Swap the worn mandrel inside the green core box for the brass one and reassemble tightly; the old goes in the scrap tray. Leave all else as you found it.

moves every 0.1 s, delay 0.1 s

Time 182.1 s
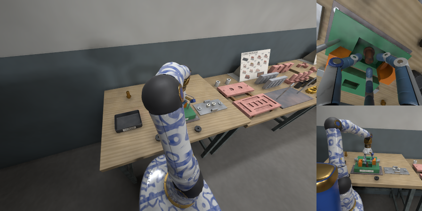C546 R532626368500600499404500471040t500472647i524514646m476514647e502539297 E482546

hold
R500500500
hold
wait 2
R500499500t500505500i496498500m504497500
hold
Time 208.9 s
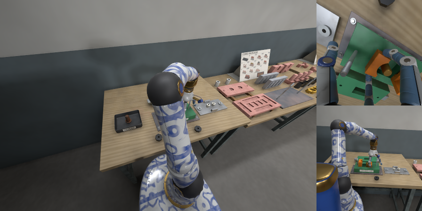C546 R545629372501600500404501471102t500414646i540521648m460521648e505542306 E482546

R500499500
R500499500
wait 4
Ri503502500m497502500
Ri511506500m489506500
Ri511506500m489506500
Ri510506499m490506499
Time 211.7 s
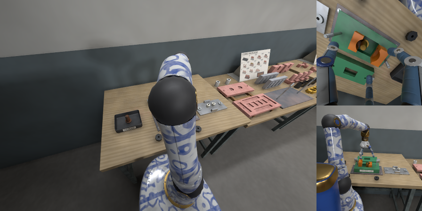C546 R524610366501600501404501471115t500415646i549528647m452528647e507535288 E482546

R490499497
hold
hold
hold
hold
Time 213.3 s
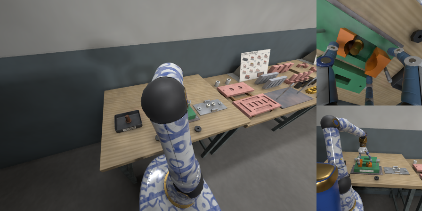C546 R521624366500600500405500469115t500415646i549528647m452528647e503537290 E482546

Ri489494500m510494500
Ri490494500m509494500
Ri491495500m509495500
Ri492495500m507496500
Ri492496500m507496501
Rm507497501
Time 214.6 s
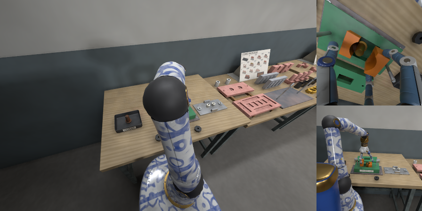C546 R525622367500600500405500470102t500414646i540521648m460522648e504537291 E482546

R511499503
hold
R500500500
hold
hold
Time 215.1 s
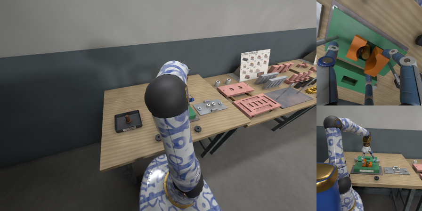C546 R529622368500600500405500470102t500414646i540521648m460522648e505537293 E482546

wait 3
R500501499
R499502499
R499504500
R500505500
R500505500e495503503
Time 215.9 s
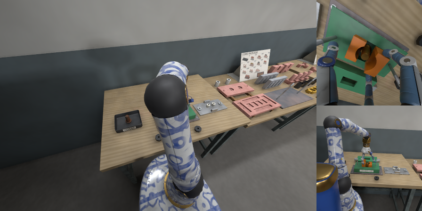C546 R529624368500600500405500470102t500414646i540521648m460522648e505537294 E482546

R500505499
R499505499
R499504500
R500505500
R500505500
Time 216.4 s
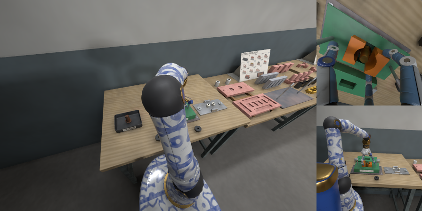C546 R528627368500600500405500470102t500414646i540521648m460522648e503538295 E482546

R500505500
R500505500
R500505500
R500505500
hold
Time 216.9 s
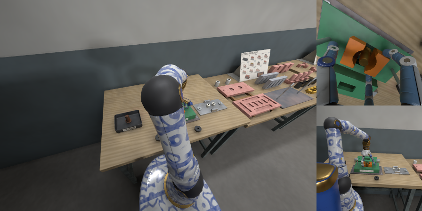C546 R528630368500600500405500470102t500414646i540521648m460522648e502539296 E482546

R500499500
hold
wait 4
Ri511506500m489506500
hold
Ri511506500m489506500
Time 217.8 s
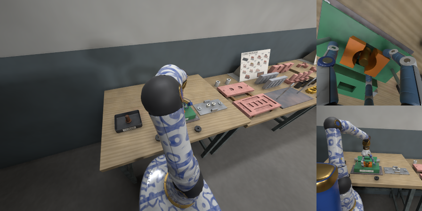C546 R528630368500600500405500470104t500414646i541522648m459522648e502539296 E482546

Ri511507499m489507499
Ri510507499m490507499
Ri508506499m492506499
Rt500501500i505504499m495504499
hold
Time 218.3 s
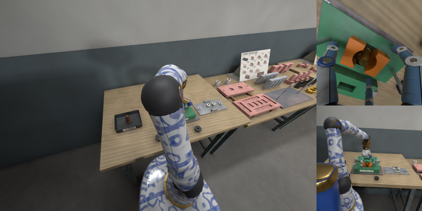C546 R528630368500600500405500470131t500414646i559533647m441533647e502539296 E482546

Rt500502500
hold
Rt500502501
hold
R500498500t500505500i507505500m493504500
R500487500t500499499i512507499m488507499
R500475500t500491495i515509495m485509495
R500470500t500485492i514508492m486508492
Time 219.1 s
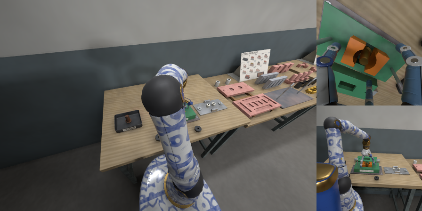C546 R528627368500600500405500470142t500420647i568539647m432539646e503538295 E482546

R500470501t500487493i511506493m489506493
R499473505500500497500e498500497
R498479512501500494500t500497498e488504504
R495492524503500489500t500500499m499501499e477511514
R496504534505500484500t500501500i500500499e468518521
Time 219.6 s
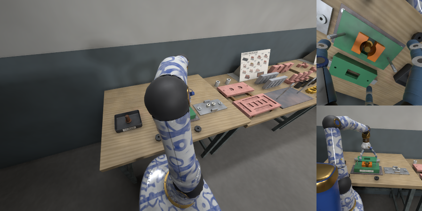C545 R528612370504600502405505470142t500403638i583548639m417548639e504537292 E482546

R494509539506500482500e464524524
R494510539506500482500e465527524
R495510539506500482500e467530524
R495511539507500481500e468533524
R495512540507500481500e471536523
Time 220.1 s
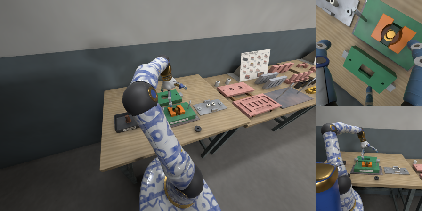C546 R526616391536593510411537473142t500404638i583548638m417548638e486550305 E482546

R495512538506499482500e475538523
R496511534506499484500e480537520
R496510528506500487500e485532517
R498507521504500490500
R499506515503499493500
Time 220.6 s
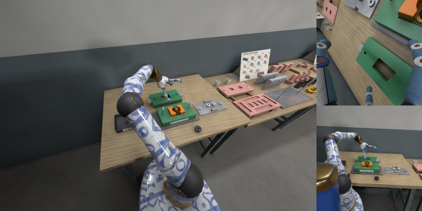C546 R524621410562576518427565478142t500404638i583548638m417548638e475570318 E482546

R499503508502499496500
hold
hold
hold
R500500500
hold
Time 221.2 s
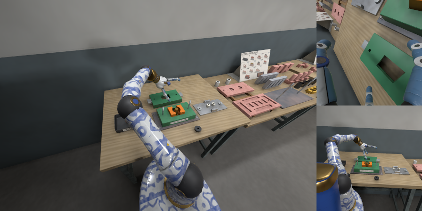C546 R524622414567571521432571479142t500404638i583548638m417548638e473575321 E482546

hold
R499513501
R497527501
R497528501
R498522500
R500512499
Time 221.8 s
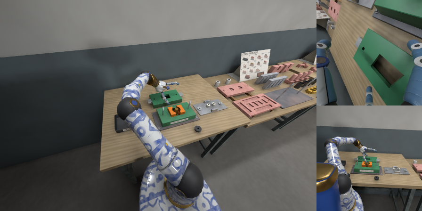C546 R523632415568571521432571479142t500404638i583548638m417548638e472578322 E482546

R500504500
hold
R500500500
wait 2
R500499500t500504503i499499502m504498503
Rt500510506i494497505m509495506
Rt500513508i490494508m512493508
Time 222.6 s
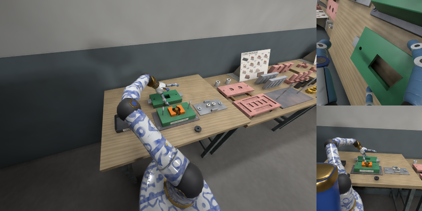C546 R523634415567571521432571479142t500405639i583548638m417548639e471579322 E482546

R500500500t500512506i488493507m511494506
Rt500509503i488493505m510494504
R500501500t500506501i491496502m498501499
Rt500504500i501502500
Rt500503500
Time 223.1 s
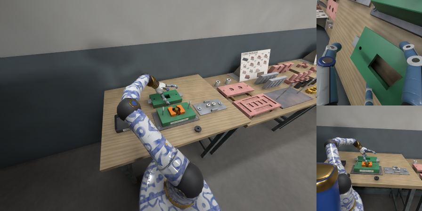C546 R523634415567571521432571479142t500422647i573540645m427541645e471579322 E482546

Rt500505500i502502500
R500500500t500509500i501502499
hold
Rt500506499i500501499
Rt500504500
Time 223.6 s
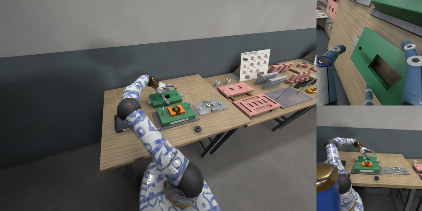C546 R523634415567571521432570479142t500432647i577543644m424543644e471579322 E482546

Rt500503500
Rt500502500
Rt500502500
Ri500501500
Rt500501500
Rt500501500
Rt500501500
Rt500501500
Rt500493501i494497503m505498503
Rt500503502i482490507m518491507
Rt500516501i469482508m532482508
Rt500526500i460478507m541477506
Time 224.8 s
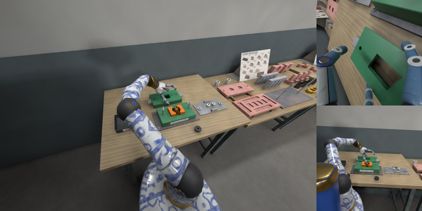C546 R523634415567571521432570479139t500435648i573542645m427541645e471579322 E482546

Rt500519499i461481506
Rt500509499m539485504
Rt500502500m539487504
Ri462487504
R500493498
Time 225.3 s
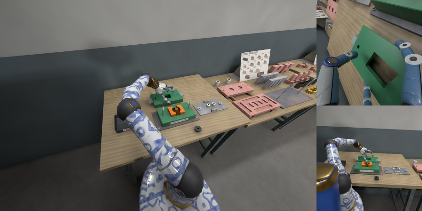C546 R523635415568571521433571479113t500461648i571532647m430531647e471580322 E482546

R501478493e499490491
R504463485e500480484
R508454473e500470474
R511450464500500500500
R512449460
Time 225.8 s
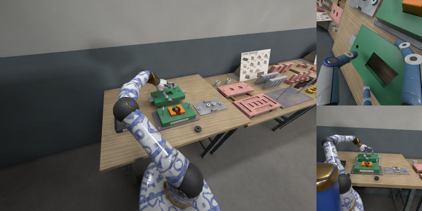C546 R525622408568571521433571479112t500460648i571530647m430530647e470572314 E482546

R512451458
R513457455e507471458
R514465451e506476456
R514477452e505481457
R513489457e504487463
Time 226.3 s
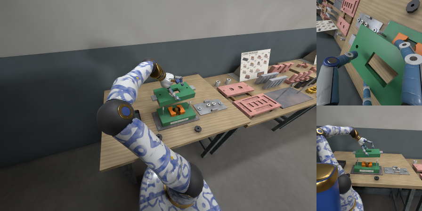C546 R532599384567571522433571479112t500460648i571530647m430530647e473554291 E482546

R509501470
R504507483
R501505493
R499500498499501500500
hold
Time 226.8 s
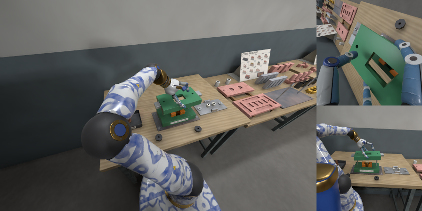C546 R537600370568570521433571479112t500460648i571530647m430530647e473550278 E482546

hold
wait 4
R500497499
hold
hold
hold
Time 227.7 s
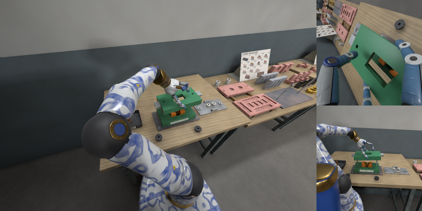C546 R537600370568570521433571479112t500460648i571530647m430530647e473551279 E482546

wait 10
R499498499
R499501499499500502500
R499502500499500504500
R500502500499500504500
R499503499499500504500
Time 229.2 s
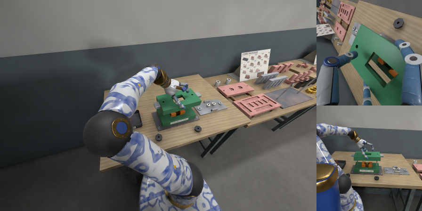C546 R536601370566572520431569479112t500460648i571530647m430530647e474550279 E482546

R499503499
R500502499500500502500
R499503499
R499503499
R499503499
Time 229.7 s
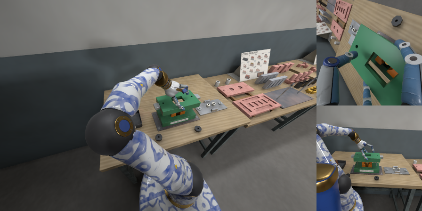C546 R536605370564574520429567478112t500460648i571530647m430529647e475549280 E482546

R500503499
R500503499
R499501500
R499499500
hold
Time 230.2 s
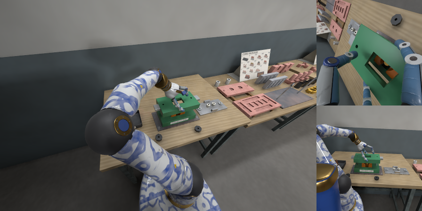C546 R536607370564574520429567478112t500460648i571530647m430529647e474550280 E482546

hold
hold
R499508499
R499519499
R500523499e493506505
R500521499
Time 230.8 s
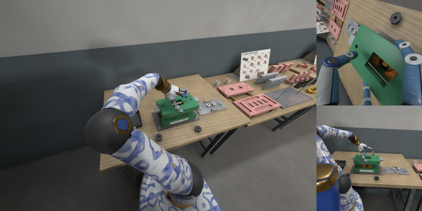C546 R536612370564574520429567478112t500460648i571530647m430529647e473551281 E482546

R499517499
R499512499
R499508499
R499506499
R499502499
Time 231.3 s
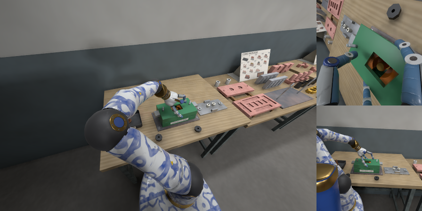C546 R536622370564574520429567478112t500460648i571530647m430529647e470554284 E482546

R500501499
hold
hold
Rt500499500i463489504m538489504
Rt500489502i470494505m531493505
R501499500t500469500i490505502m511505502
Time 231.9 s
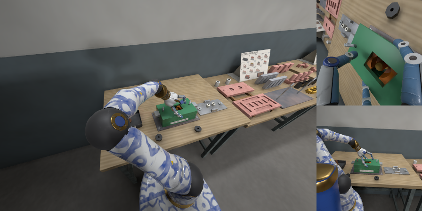C546 R536623370563575519428566478111t500460648i570526647m430526647e471553284 E482546

Rt500455494i507516496m493516495
Rt500462491i511518493m489518492
Ri512517492m488517492
R499500500t500491496i509512493m491512493
R500497500t500496498i502504498m499505498
